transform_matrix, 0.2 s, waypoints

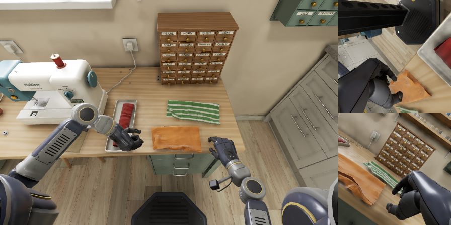R 363 -184 280, 52 18 -83, 82 15 55, 12, tips 15 27 124, 16 66 125, 7 43 74, -10 40 66, -21 39 60. L 379 125 327, 51 -60 -62, 85 26 45, 16, tips 15 -25 124, 15 -68 125, 7 -43 74, -10 -40 66, -21 -39 60. Base. Head 0 55. Camera 103 1 904, 57 0 -82, 0 -100 0
right matrix: -0.220 0.824 0.522 0.363 0.973 0.145 0.180 -0.184 0.072 0.548 -0.833 0.280; gripper: 0.012; thumb: 0.015 0.027 0.124; index: 0.016 0.066 0.125; middle: 0.007 0.043 0.074; ring: -0.010 0.040 0.066; little: -0.021 0.039 0.060
left matrix: 0.115 0.853 0.509 0.379 0.757 0.257 -0.601 0.125 -0.643 0.454 -0.616 0.327; gripper: 0.016; thumb: 0.015 -0.025 0.124; index: 0.015 -0.068 0.125; middle: 0.007 -0.043 0.074; ring: -0.010 -0.040 0.066; little: -0.021 -0.039 0.060
base: 0.000 0.000 0.000
head: 0.001 0.961

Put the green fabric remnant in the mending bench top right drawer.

right matrix: -0.224 0.826 0.518 0.365 0.972 0.152 0.178 -0.184 0.068 0.543 -0.837 0.280; thumb: 0.015 0.028 0.124; index: 0.015 0.066 0.125; ring: -0.010 0.040 0.065
left matrix: 0.105 0.853 0.512 0.379 0.755 0.266 -0.599 0.125 -0.647 0.449 -0.616 0.328; middle: 0.007 -0.043 0.073
